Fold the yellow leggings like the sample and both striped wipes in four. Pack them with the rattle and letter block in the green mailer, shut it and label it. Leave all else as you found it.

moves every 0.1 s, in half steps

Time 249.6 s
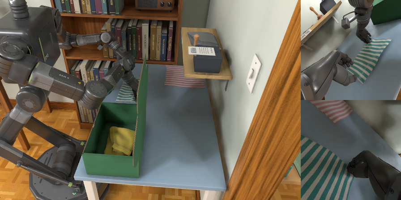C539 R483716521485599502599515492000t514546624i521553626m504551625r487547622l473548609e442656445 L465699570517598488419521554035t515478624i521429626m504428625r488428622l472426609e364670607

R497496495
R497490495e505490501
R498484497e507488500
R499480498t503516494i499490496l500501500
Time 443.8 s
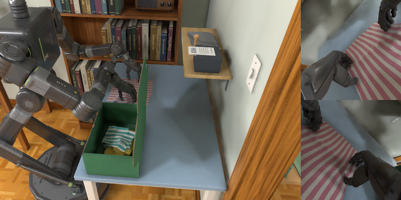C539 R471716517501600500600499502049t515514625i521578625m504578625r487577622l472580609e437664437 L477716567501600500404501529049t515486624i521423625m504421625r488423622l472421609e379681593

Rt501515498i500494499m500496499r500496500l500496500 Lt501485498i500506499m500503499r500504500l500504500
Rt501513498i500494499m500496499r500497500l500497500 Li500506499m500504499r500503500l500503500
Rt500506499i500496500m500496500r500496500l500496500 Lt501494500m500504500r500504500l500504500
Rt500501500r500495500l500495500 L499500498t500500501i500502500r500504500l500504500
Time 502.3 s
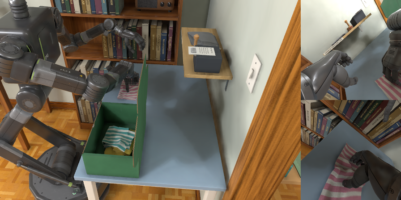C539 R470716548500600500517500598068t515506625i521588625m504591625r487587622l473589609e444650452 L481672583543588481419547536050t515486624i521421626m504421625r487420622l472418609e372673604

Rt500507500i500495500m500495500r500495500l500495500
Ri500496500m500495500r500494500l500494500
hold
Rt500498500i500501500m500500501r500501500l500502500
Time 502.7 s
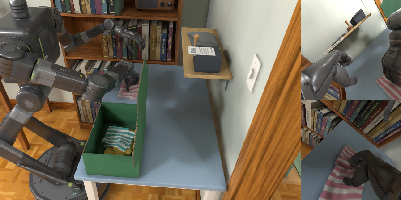C539 R470716548500600500517500598057t515512625i521583626m504585625r487581622l473583610e444650452 L481672583543588481419547536050t515486624i521421626m504421625r487420622l472418609e372673604

Rt500494500i500505500m500503501r500507500l500508499
Rt500492500i500506500m500505500r500509500l500508499
Rt500493500i500506500l500505499
Rt500495499m500505500
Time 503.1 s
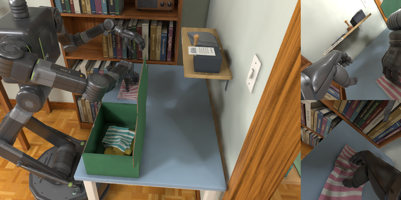C539 R470716548500600500517500598068t515505625i521588626m504588625r487589622l473591609e444650452 L481672583543588481419547536050t515486624i521421626m504421625r487420622l472418609e372673604

Rt500497499i500503499l500501500
hold
Rt500502500i500501500m500500501r500498500l500498501
Rt500509501i500496501m500498501r500494500l500494501
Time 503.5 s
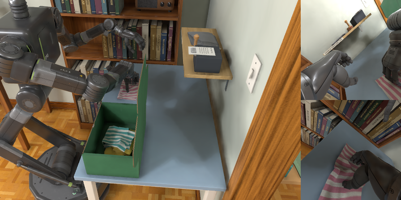C539 R470716548500600500517500598073t515503624i521591625m504589625r487590622l472592608e444650452 L481672583543588481419547536050t515486624i521421626m504421625r487420622l472418609e372673604

Rt500514500i500493500m500496500
Ri500494500l500497500
Rt500509500i500494500m500495500r500496500l500497500
Ri500495500m500495500r500495500l500495500
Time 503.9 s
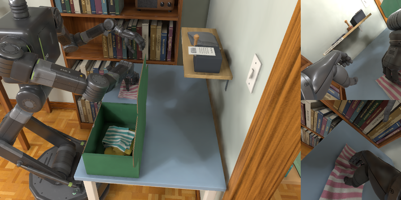C539 R470716548500600500517500598054t515516624i521584625m504586625r487583622l473585609e444650452 L481672583543588481419547536050t515486624i521421626m504421625r487420622l472418609e372673604

Rt500502500m500495500r500494500l500495500
Ri500497500m500496500r500495500l500495500
Rm500497500l500498500
Rt500497500i500501500m500500501r500502500l500502500
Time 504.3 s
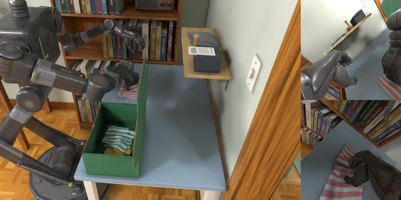C539 R470716548500600500517500598049t515517624i521580625m504581625r487577622l473579609e444650452 L481672583543588481419547536050t515486624i521421626m504421625r487420622l472418609e372673604

Rt500493500i500504500m500503500r500507500l500506500
Rt500492500i500505500m500504500r500509500l500508500
Rt500493500m500505500
Rt500495500i500503500l500503500
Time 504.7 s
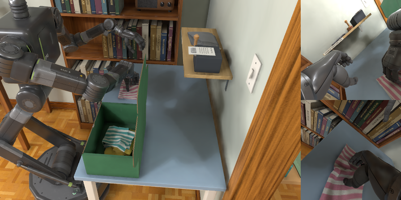C539 R470716548500600500517500598059t515510624i521584625m504584625r487585622l472587609e444650452 L481672583543588481419547536050t515486624i521421626m504421625r487420622l472418609e372673604

Rt500496500i500503500m500503501
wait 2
Rt500501500
Rt500502500i500499500
hold
Rm501502501
Ri500499500
hold
Rt500502500i500498500m500500501r500499500
Rt500505500i500498500m500499500r500494500l500494500
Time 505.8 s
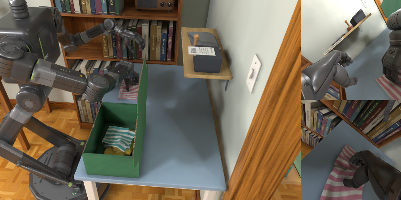C539 R470716548500600500517500598061t515509624i521585625m504585625r487585622l472588610e444650451 L481672583543588481419547536050t515486624i521421626m504421625r487420622l472418609e372673604

Rt501511500i500495500m500497500l500493500
Rt501513499i500493500m500496499r500495500
Rt500508500i500495500m500496500r500496500l500497499
Ri500496500m500495500r500495500l500496500
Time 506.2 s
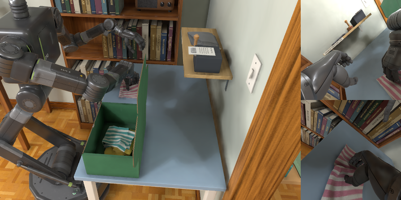C539 R470716548500600500517500598045t516520624i521579625m504581625r487578622l472580609e444650452 L481672583543588481419547536050t515486624i521421626m504421625r487420622l472418609e372673604

Ri500497500r500495500l500496500
Rt500499500i500499500m500498500r500498500l500498500
Rt500495500i500502500m500501500r500503500l500503500
Rt500492500i500504500m500503500r500507500l500506500
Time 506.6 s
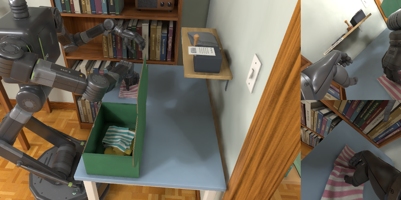C539 R470716548500600500517500598046t515518624i521578625m504579625r487577622l472579609e444650452 L481672583543588481419547536050t515486624i521421626m504421625r487420622l472418609e372673604

Rt500492500i500504500m500504500r500507500l500506500
Rt500493500i500504500l500504500
Ri500504500
Rt499497500m499502501
hold
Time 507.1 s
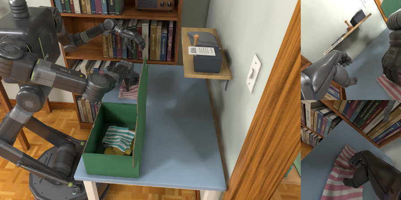C539 R470716548500600500517500598057t515510624i521582625m504582625r487583622l472584609e444650452 L481672583543588481419547536050t515486624i521421626m504421625r487420622l472418609e372673604

hold
Rt500502500i500499500m500500501r500498500l500499500
Rt500505500i500498500m500499500r500494500l500495500
Rt501511500i500495500m500498500
Rt501516499i500492500m500496500l500496500
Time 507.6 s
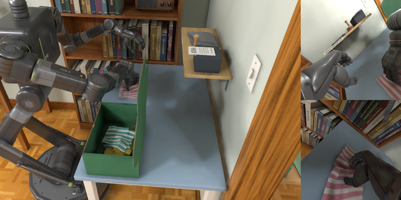C539 R470716548500600500517500598049t515516624i521580625m504581625r487578622l472580609e444650452 L481672583543588481419547536050t515486624i521421626m504421625r487420622l472418609e372673604

Rt501512499m500496500r500497500l500497500
Rt500506499i500495500m500495500r500496500l500495500
Rt500502500i500496500m500495500r500494500l500495500
Rt500499500i500498500m500497500r500497500l500498500
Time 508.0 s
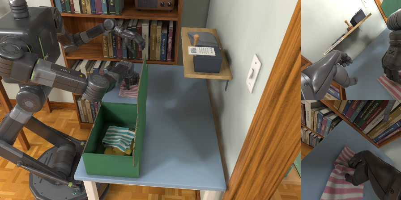C539 R470716548500600500517500598035t516525623i521574625m504575625r487572622l472574609e444650452 L481672583543588481419547536050t515486624i521421626m504421625r487420622l472418609e372673604

Rt500494501i500502500m500501500r500503500l500503500
Rt499490501i500504500m500504500r500507500l500507500
Rt499490501i500505500r500507500
Rt499492500m500504500
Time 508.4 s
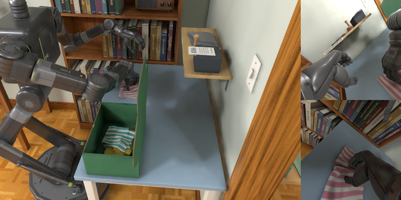C539 R470716548500600500517500598045t515518624i521577625m504578625r487578622l472580610e444650452 L481672583543588481419547536050t515486624i521421626m504421625r487420622l472418609e372673604

Rt500494500i500504500m500503501
hold
Rm501502501
Ri501501500
Rt500501500i501499500m500500501r500498500l500499500
Rt500505500i500498500m500499500r500495500l500495500
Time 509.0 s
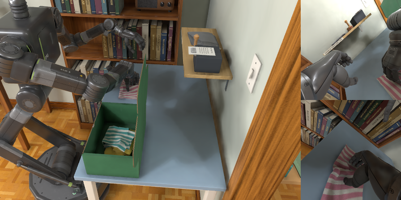C539 R470716548500600500517500598052t515512624i521580625m504579625r487579622l472581609e444650452 L481672583543588481419547536050t515486624i521421626m504421625r487420622l472418609e372673604

Rt501510499i499495500m500498500
Rt501516498i499493499m500496499r500496500
Ri500493499m500495499r500497500l500498500
Rt500506500m500496500r500496500l500496500
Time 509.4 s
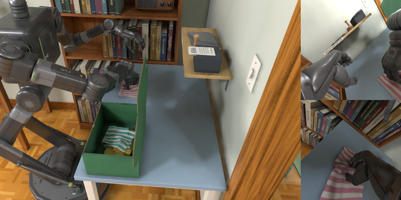C539 R470716548500600500517500598033t516526623i521574625m504575624r487574622l472576609e444650452 L481672583543588481419547536050t515486624i521421626m504421625r487420622l472418609e372673604

Ri500497500m500497500r500496500l500496500
Rt500498501i500499501r500498500l500498500
Rt499494501i500502501m500501501r500503500l500503500
Rt499491501i500504501m500503501r500506500l501506500
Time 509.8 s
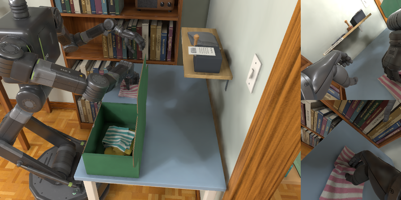C539 R470716548500600500517500598033t515525624i521572625m504573625r487573622l472575610e444650452 L481672583543588481419547536050t515486624i521421626m504421625r487420622l472418609e372673604

Rt499491501
Rt500492500i500504500m500503500
Rt500494500i500504500
Rm500502500
